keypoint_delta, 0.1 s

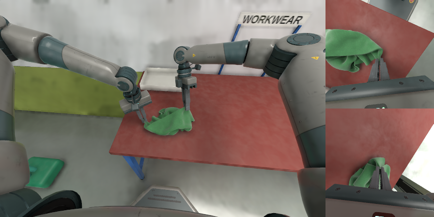R 130 429 405, 15 91 -38, 32 -41 -85, 5. L -101 470 353, 11 99 5, -89 13 -45, 4. Base. Head 5 47. Camera 520, 0 73 68, 100 0 0

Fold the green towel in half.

R512473492494500503489506511 L501472503499499500489501500 B500500500
